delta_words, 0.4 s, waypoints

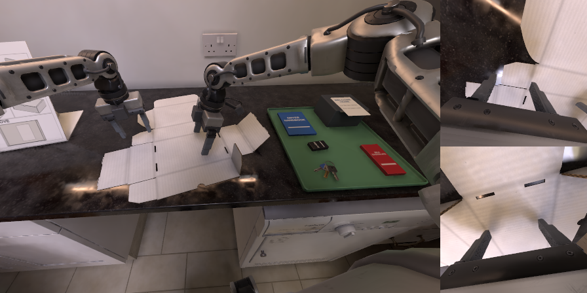R -62 367 387, -29 95 -9, 31 0 -95, 100. L -278 352 413, 5 100 2, 95 -5 31, 70. Base. Head -15 46. Camera 393, 0 72 70, 100 0 0

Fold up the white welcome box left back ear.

R right 1 down 28 away 1 tipaway 0 L away 1 B500500500 E501500
